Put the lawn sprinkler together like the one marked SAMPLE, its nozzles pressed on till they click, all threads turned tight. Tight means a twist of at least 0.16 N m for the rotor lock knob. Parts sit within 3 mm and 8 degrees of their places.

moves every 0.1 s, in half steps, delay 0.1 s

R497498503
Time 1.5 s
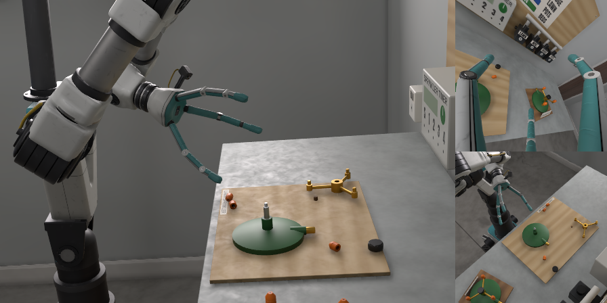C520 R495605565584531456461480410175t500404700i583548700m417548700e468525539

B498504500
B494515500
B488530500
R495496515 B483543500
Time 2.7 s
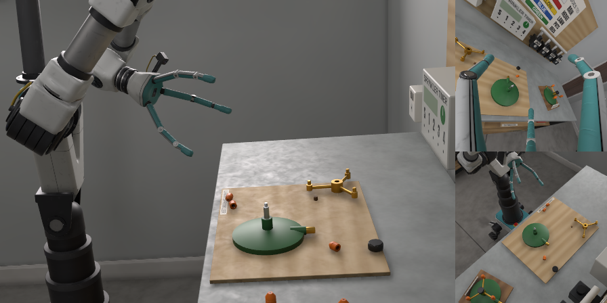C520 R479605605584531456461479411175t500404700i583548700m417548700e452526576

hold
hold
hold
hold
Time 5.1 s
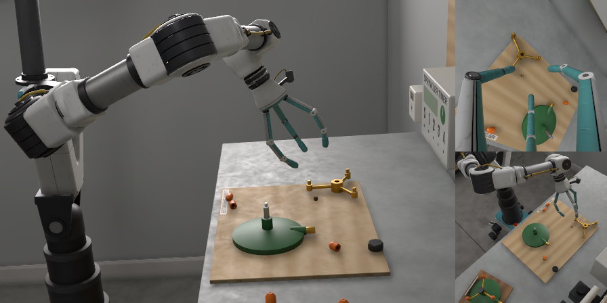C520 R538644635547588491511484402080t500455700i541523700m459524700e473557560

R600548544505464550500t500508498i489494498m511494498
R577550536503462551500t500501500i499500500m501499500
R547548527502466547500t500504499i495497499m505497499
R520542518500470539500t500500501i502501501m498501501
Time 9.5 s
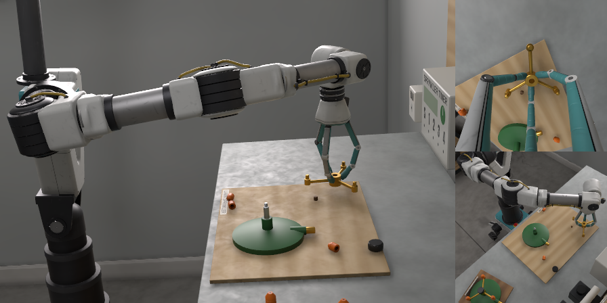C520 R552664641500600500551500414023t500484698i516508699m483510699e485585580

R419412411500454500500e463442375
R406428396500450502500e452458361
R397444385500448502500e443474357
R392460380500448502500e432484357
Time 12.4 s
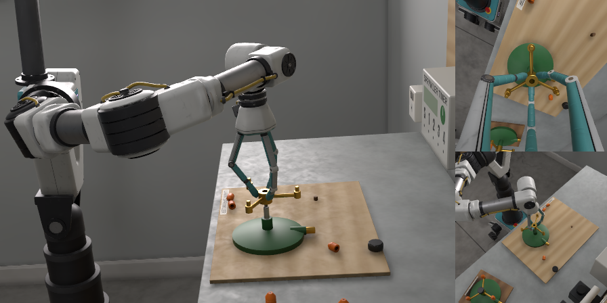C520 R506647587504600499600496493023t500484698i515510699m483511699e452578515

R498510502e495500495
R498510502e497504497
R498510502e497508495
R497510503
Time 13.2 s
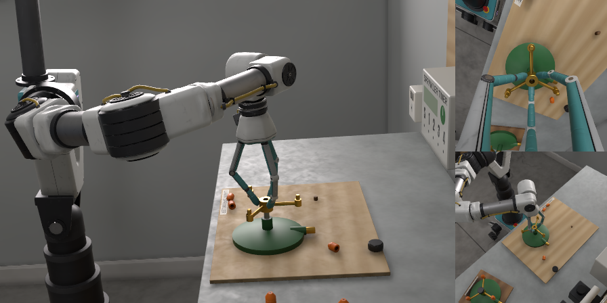C520 R506652587505600499600495493023t500484698i515510699m483510699e452579515

R498512502
R498510502
R498510502
R498510502
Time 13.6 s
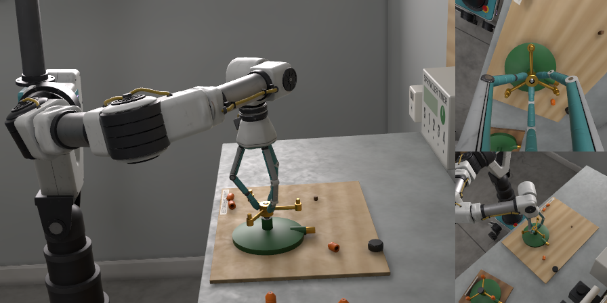C520 R506655587505600499600495493023t500484698i515510699m483511699e452580515

R497510503
R497510503
R498506502t500519494
R498504500
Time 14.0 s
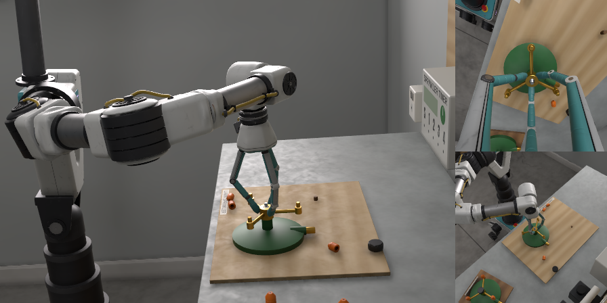C520 R506657587505600499600495492023t500484698i515510699m483511699e452581515

R498496502
hold
hold
hold
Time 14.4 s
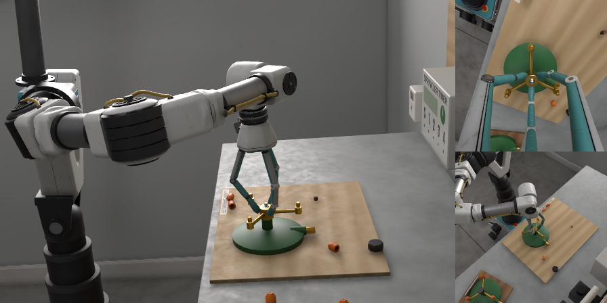C520 R506657587505600499600495493023t500484698i515510699m483510699e453581515

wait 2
Rt500516495i467486486m534485485
Rt500507498i486495495m515494495
R497494503t500499500i501500500m500500501
R497488503t500499500i501501500m499500500
R498478502t500498500i501501500m499500500
R498466502t500498500i501501500m499501499
R498460502t500496500i503502500m497502499
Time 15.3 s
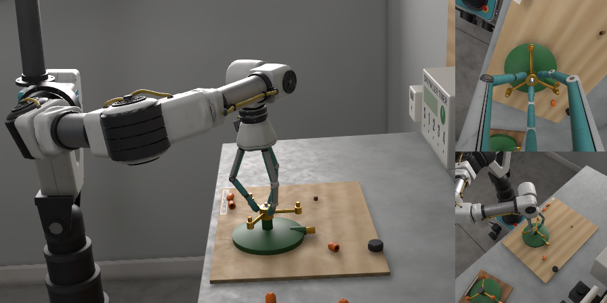C520 R506656587505600499600495493028t500482698i518511700m481512700e452581515

R497460503t500492501i507503500m495503500
R498468502t500493501
R498478502t500495501
Rm499500500
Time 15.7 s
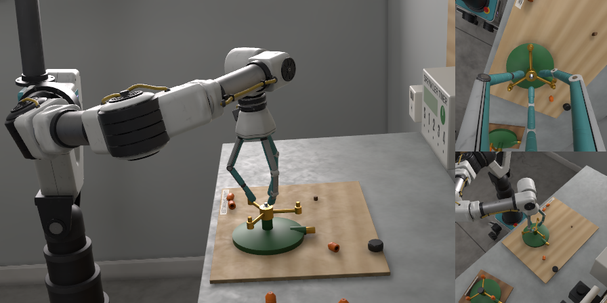C520 R506649588505600499600495493039t500476699i522513700m477514700e452579515

Rt500498500
Rt500499500
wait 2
R500494500499500496500t500494500i505503500m495503500
R506490499499500494500t500491500i508504500m492504500
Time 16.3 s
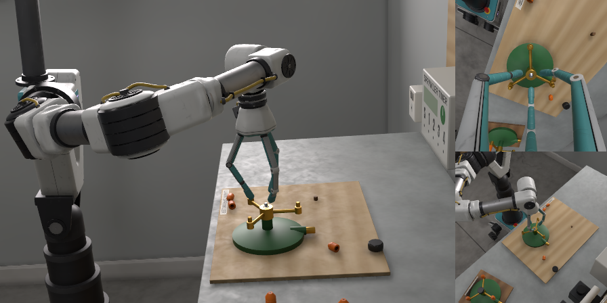C520 R506648587505600499600495493044t500472699i525514700m476514700e452578515

R521482491499500486500m493504500
R539474483500500480500
R569470471499500476500
R597468459498500474500e490494494
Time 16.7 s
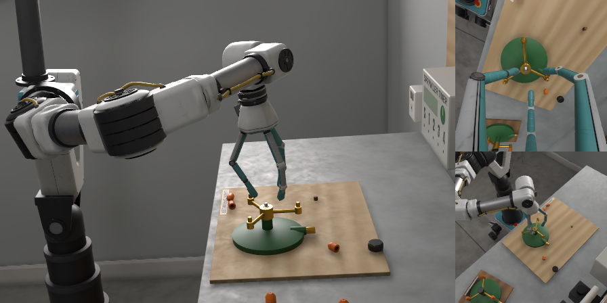C520 R511645585514599499599486493061t500463699i532518700m468518700e451578514

R626478450498500480500e508498507
R643490443499500486500e525506519
R649514441500500500500e550514540
R647536442500500510500
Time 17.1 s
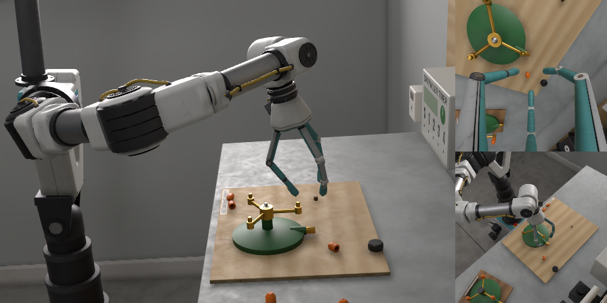C520 R535642576524597499597476493061t500463699i532518700m468519700e452577516

R632560449500500520500
R614576457500500527500
R582580472502500526500
R553572482501500522500
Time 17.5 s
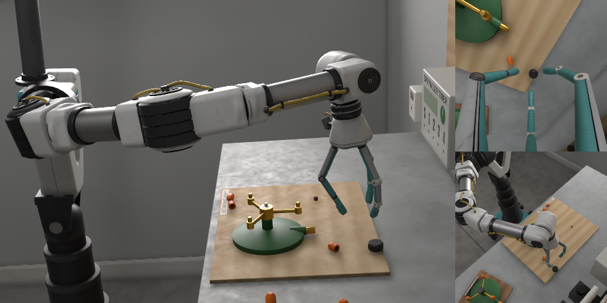C520 R557653567510600499599490492061t500463699i532518700m468519700e466582529

R527552492501498514500
R510530498500500508500
R502512502
hold
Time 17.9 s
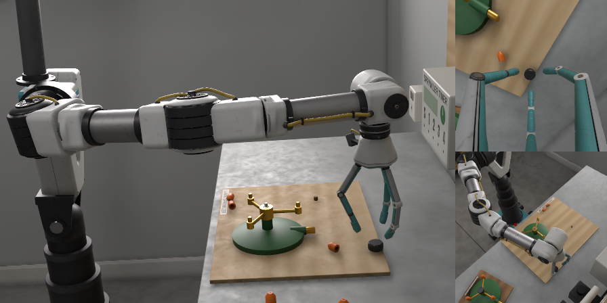C520 R562662565500600500600500493061t500463699i532518700m468519700e475588541

hold
hold
hold
R496502501t500505500i495498500m505497500
R496506501
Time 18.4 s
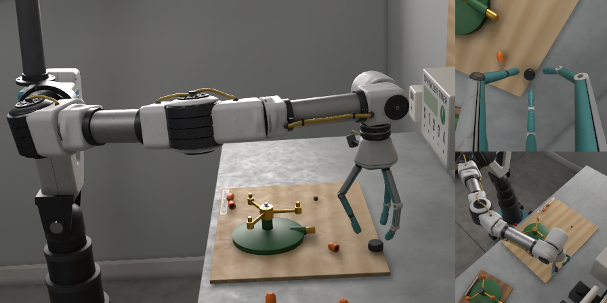C520 R562662565500600500600500492061t500463699i532518700m468519700e475589542

R496518499t500505500i495498500m505497500
R496528499t500505500i496497500m505497500
R496536499t500505500i496497500m505497500
R496538499t500505500i496497500m505497500
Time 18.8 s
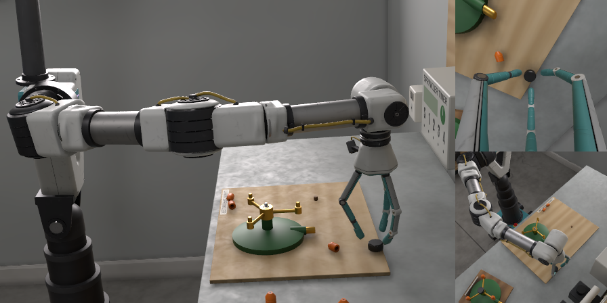C520 R562666565500600500600500493046t500470699i526515700m475515700e475590541

R496528499t500505500i495497500m505497500
R498516500t500505500i495497500m505497500
R496506501t500505500i495497500m505497500
Rt500505500i495498500m505497500
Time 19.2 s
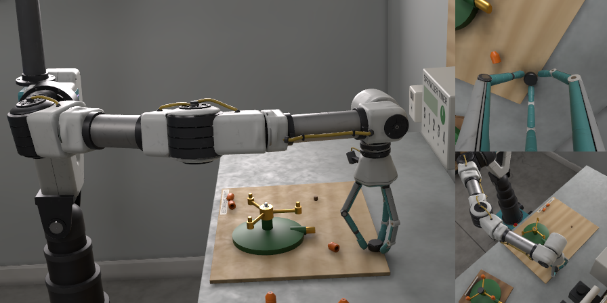C520 R562671564500600500600500492032t500477699i520511700m481511700e475593541

R497498503t500505500i495498500m505497500
Rt500501500i498499499m503498499
Rt500506498i491494497m510494496
Rt500513495i483490493m518489492
Rt500517494i479488491m521487491
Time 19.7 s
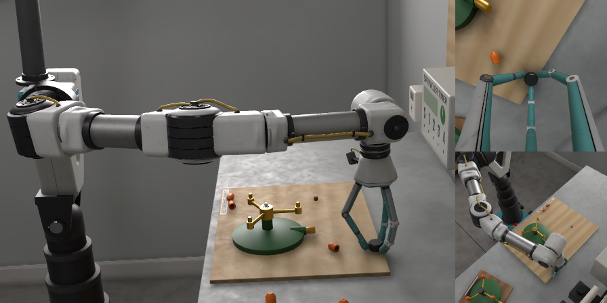C520 R562671564500600500600500492028t500479700i518510700m484510700e475593541

Ri479488492
hold
Rt500515495
R497490503
R493482504500498500500
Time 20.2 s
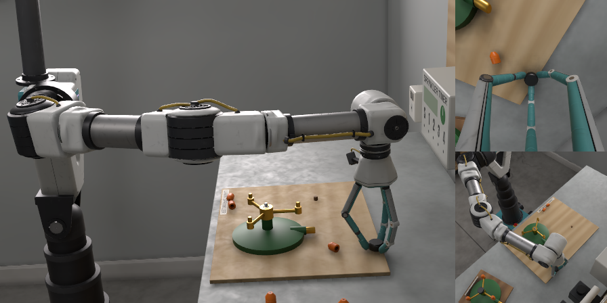C520 R562671564500600500600500492025t500481699i517510699m484509699e475593541

R485460507500494500500
R472440512498488500500
R450416523500482500500
R425404533500476500500
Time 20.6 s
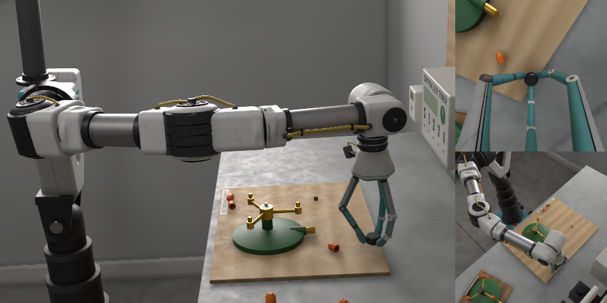C520 R560666565500600500600500496025t500481699i517510699m484509699e474590539

R399406542500470500500
R380416549500464502500e448456438
R363436558500462502500
R354456562500460502500
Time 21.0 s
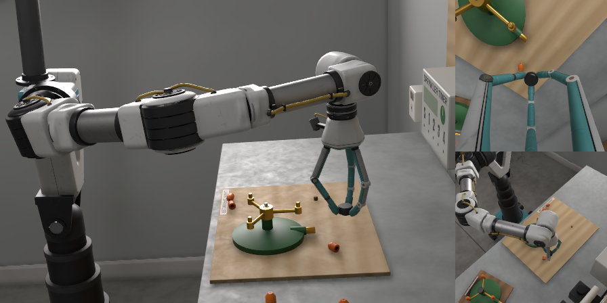C520 R547652570501600500599499510025t500481698i517510699m484509699e465582528

R354476562500458502500
R361492559501458504500
R383504548499462504500
R410510538499466504500e479504478
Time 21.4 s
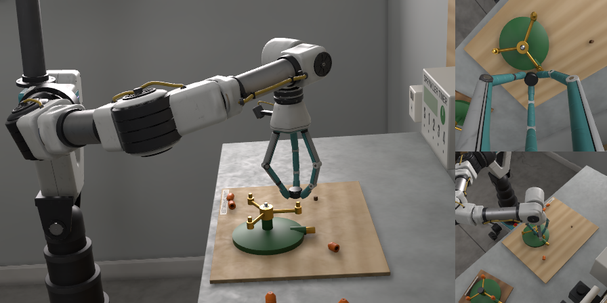C520 R520645581502600500593499537025t500481698i517510699m484509699e456579519

R440512527501476504500
R465508518500484502500
hold
R495500503500498502500
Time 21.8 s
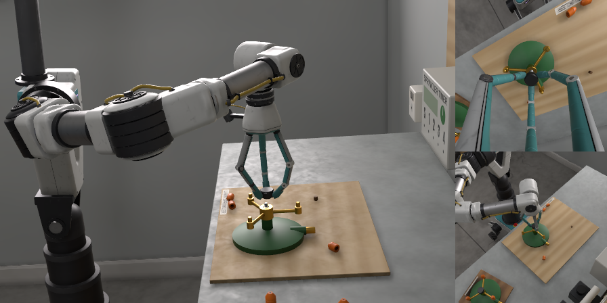C520 R508647586501600500586500551025t500481698i517510699m484509699e454579516

hold
hold
R498498502
hold
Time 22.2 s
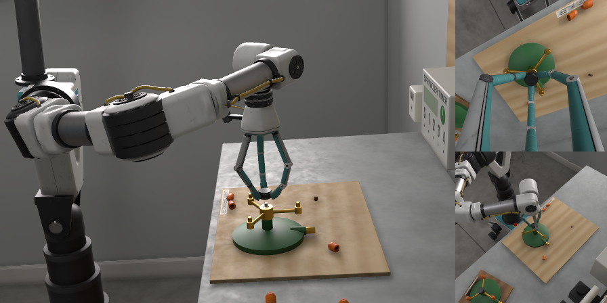C520 R506647587500600500585500553025t500481698i517510699m484509699e454580516

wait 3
R497502503
R497506505500500498500
R497508505
R499508504
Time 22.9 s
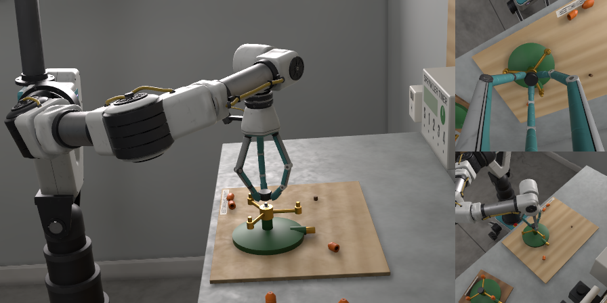C520 R506648587500600500585500553025t500481698i517510699m484509699e454580516

R498508502
R498510502
R497512503
R497510503
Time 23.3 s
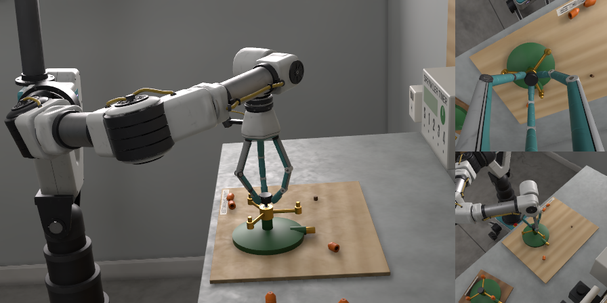C520 R507650587500600500585500553025t500481698i517510699m484509699e454581516

R497506503
R497502503
hold
R498498502
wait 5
R497498505500522500500t500514496i480489492m520488492
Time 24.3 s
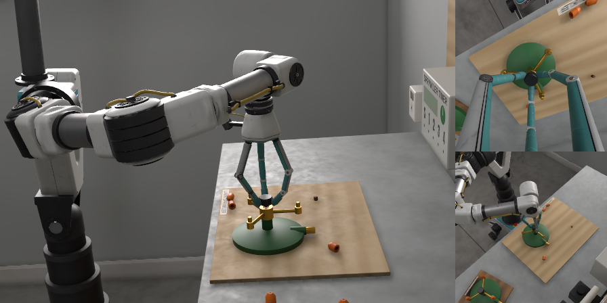C520 R507651587500600500585500553025t500480698i517510699m484509699e454581516

R497498505500548500500t500513497i482490493m518489493
R495498507502580500500t500512497i483491494m517489494
R495498505502604500500t500511497i484492495m516490494
R497498505502624500500i485492495m516490494
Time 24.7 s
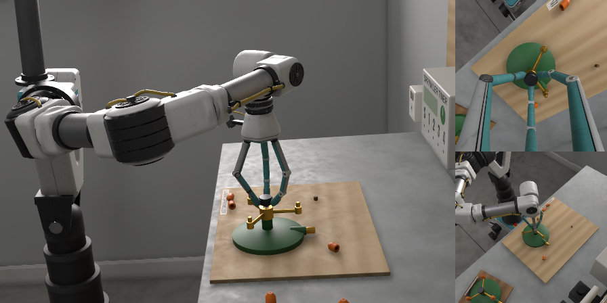C520 R507651587500600500595500531026t500480699i517509699m484509699e454581516

R497498505500638500500t500510497i486492495e496490499
R497498505500644502500m515491494
R497498507502646502500i486492495e493486497
R497498505502646500500
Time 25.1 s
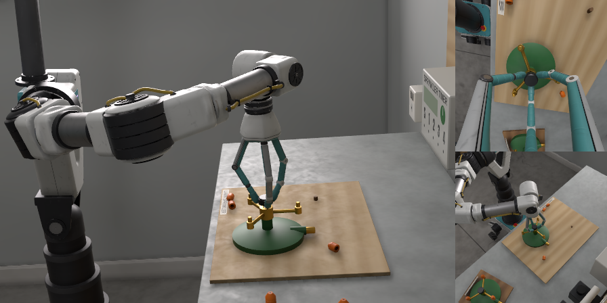C520 R506651587500600500589499454026t500480699i517510699m484510700e454580516

R497498505502646500500t500509498
R497498505500646500500e495494497
R499498504502646500500
R499498504502646500500e496490501
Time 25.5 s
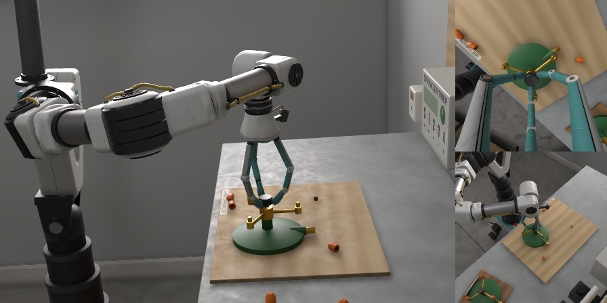C520 R506651587500600500520500402026t500481699i517510699m484510699e453578516

R499498504502648500500
R499498504502648500500
R499498504500646500500t500508498m513489495e496490499
R499498504500646500500
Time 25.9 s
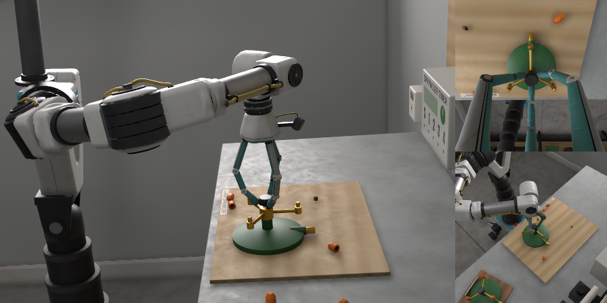C520 R506651587501600500436500423026t500481699i517510699m484511699e453576517

R499498504502646500500e494486499
R499498504502646500500
R498498502502646500500
R498498502502646502500t500509497i484494495e496490501
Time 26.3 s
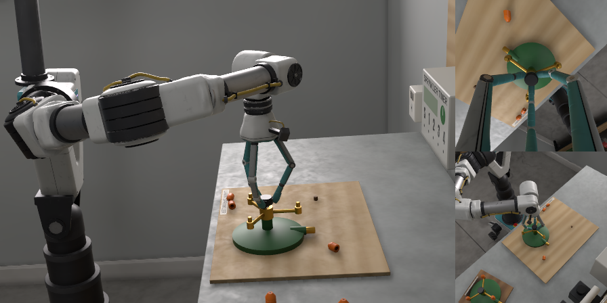C520 R506651587501600500400501491026t500480699i518510699m485510699e452574517

R498498502502646502500i486495495m511491496
R498498502502646502500t500510497i484494495m512491495
R498498502500646500500t500507498i489497497m508494497e496490501
R498498502500646500500
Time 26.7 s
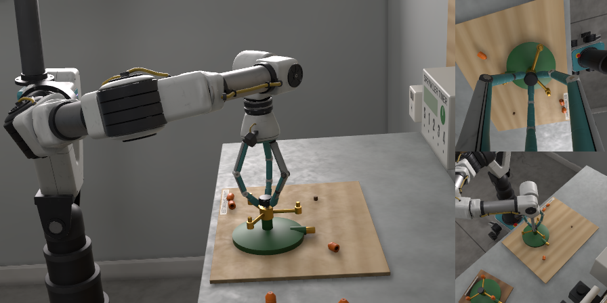C520 R506651587500600501439500579026t500480699i517509699m484509699e452571517

R497498505500642500500i489496497m509493497e494484501
R497498505502626500500t500508498i489495497m511493497
R497498503502602502500
R498498502500564502500t500509498m512493496
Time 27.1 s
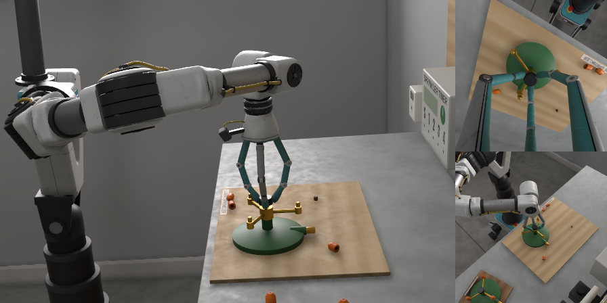C520 R507651587501600500511500599026t500479699i517510699m483509699e452568518

R498498502500530500500t500510497i488494496m514492495
Rt500511497m515492495
R497498503
hold
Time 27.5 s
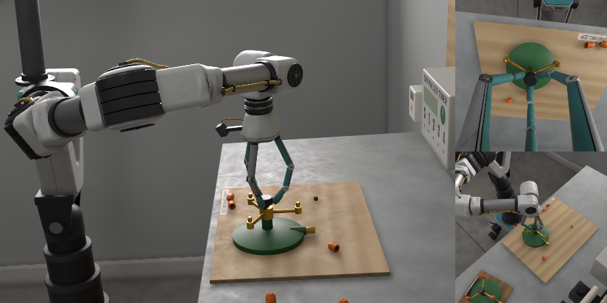C520 R507651587501600500547500588026t500479699i516509699m483509699e451568518

Rt500508498i490495497m511494496
R497498503500492500500t500503499i497498499m504498499
R497498503500480500500t500499500i501500500m499500500
R497498503500450500500t500499500i501501500m499501500e499508496
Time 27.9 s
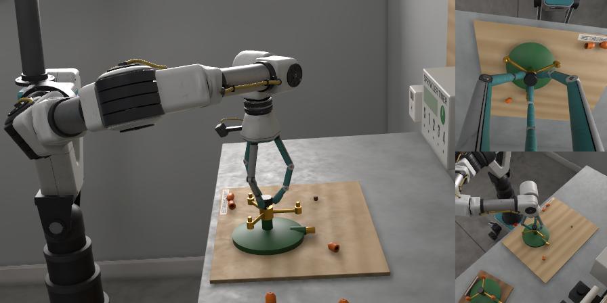C520 R507651587501600500544500590027t500479699i517510699m482509700e451568518

R497498503500418500500t500498500i502501500m499501500
R498498502498390500500t500498500i502501500m499502500
R498496502498372498500t500498500i502501500e501514496
R498496502498364498500t500499500i502501500m498501500
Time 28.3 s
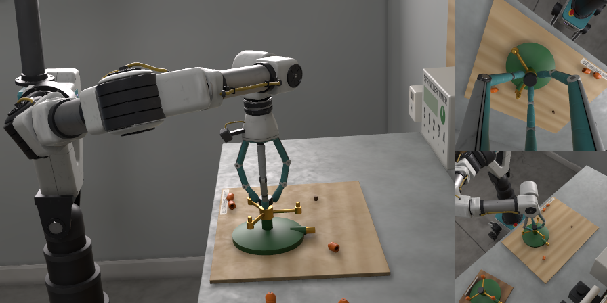C520 R506651587500600500504500600032t500476699i519511699m481510700e452569518

R498496502500362500500i502501500m498502500
R498496502500362500500e501514496
R498496502498360500500
R497498503498360498500
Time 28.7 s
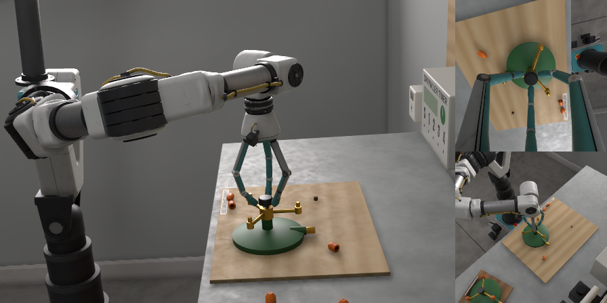C520 R506651588500600500429500570036t500475699i521512699m478512700e452572517

R497498503500360498500
R498498500500360498500e499516494
R498498500500360498500
R498496502498362498500
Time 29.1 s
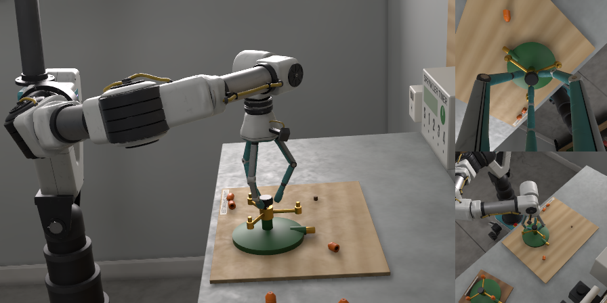C520 R506651588500600500400500492037t500475699i521512699m478513700e453574517

R498498502498362500500
R498498502498362500500e501514496
R498498502500360500500
R497498503500360498500
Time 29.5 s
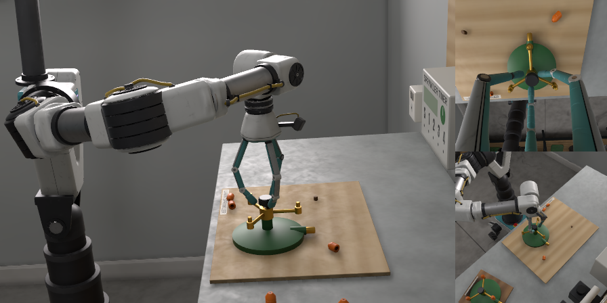C520 R507651587500600500449500414037t500475699i521512699m478513700e453577517

R497498503500360498500e497510495
R498498502500360498500
R498496502498362500500
R498496502498362500500
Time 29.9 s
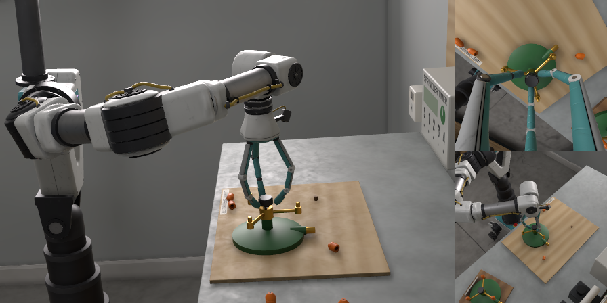C520 R506651588501600500532500405037t500475699i521512699m478513700e453578516

R498498502498360500500e499508496
R496498501500360500500
R497496503500360498500
R497498503500362498500
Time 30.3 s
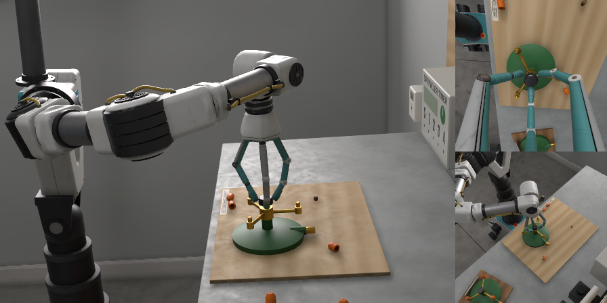C520 R506651588500600500593500462037t500475699i521512699m478513700e454580516

R498498502498364498500e500508498
R498498502498380500500
R498496502498402500500
R498498502500440500500
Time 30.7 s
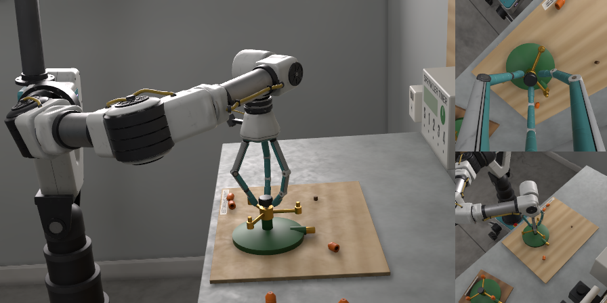C520 R506651588501600500592499539037t500475699i521512699m478513700e454581516

R498500500500470500500
hold
hold
hold
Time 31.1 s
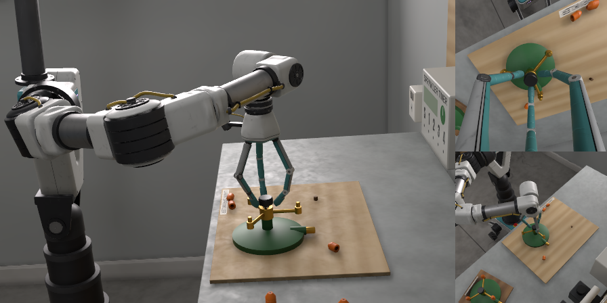C520 R506651587500600500583500556037t500475699i521512699m478513700e454582516

R498496502500502500500t500502501i498499501m503498500
R498496502500504500500t500504501i497498501m505497500
R498496502500510500500t500505500i496498500
R498498502500520500500t500506500i495497500m505497500
R497498503500550500500t500501500i495497500m501500500
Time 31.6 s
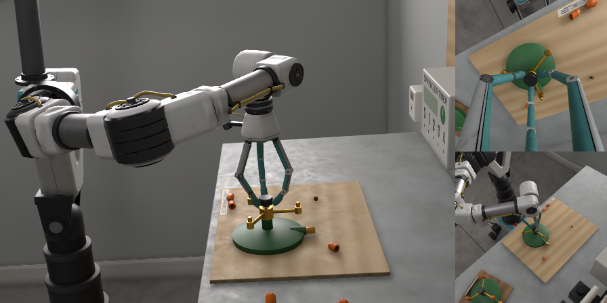C520 R506651587500600500585500553029t500479700i518510700m481511700e454582516

R497498505500582500500t500502499i499499499m502499499e496494499
R497498505500612500500t500506497i494497497m507494497
R498498502500628500500t500511497i489496496m513490495
R498498502500636500500t500509498m511490496e495496495
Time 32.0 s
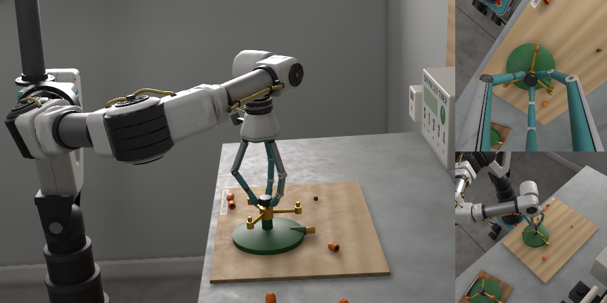C520 R506651588500600500600500505027t500480699i517508699m482512700e454581516

R498496502502638500500i490497497m511490496
R498496502502640500500m510489496e493488497
R497498503502640500500
R497498503500640502500
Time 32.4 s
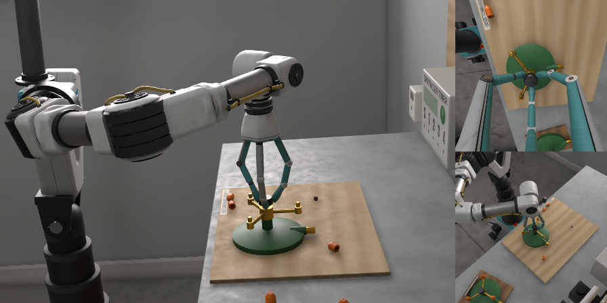C520 R507651587501600500570500428027t500481699i516509699m482512700e454580516

R497498503500638502500
R497498503500638502500t500508497i488495496m512488495e496490499
R495496503500640500500t500510497i486494496m513487495
R495496503500640500500t500511497i485494495m515486494
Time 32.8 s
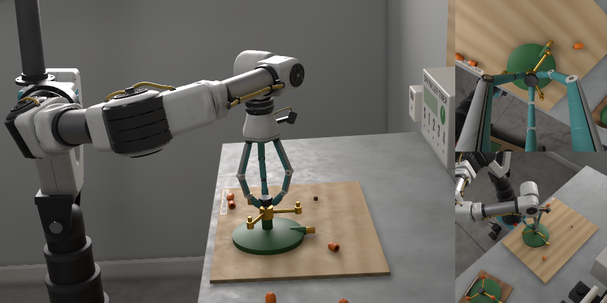C520 R507651587500600500492500400026t500481699i516510699m483512700e453578516

R495496505502640500500m514486494
R495498505502640500500i484494495e493490497
R495498505502640500500
R495496505500638502500
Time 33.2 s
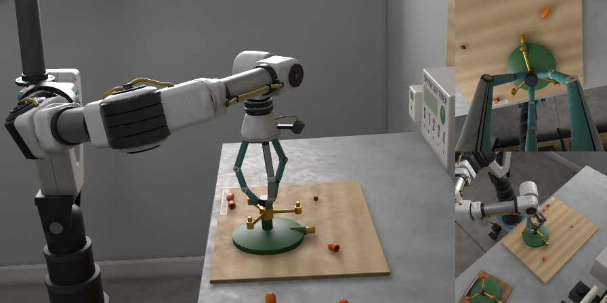C520 R507651587501600500419501441026t500481699i516510699m483511699e453576516

R497498507500638502500
R497498507500640502500e498490502
R497496507500640500500
R497496507502640500500
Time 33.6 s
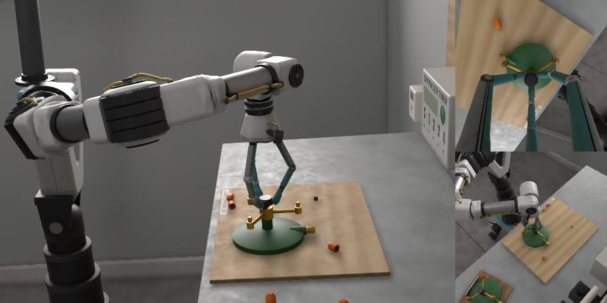C520 R506651587500600500401500511026t500481699i517509699m483511699e453574517

R497498507502638500500e494488499
R499498506502638500500
R499496506500640500500i484496495m512488495
R499498506500640500500
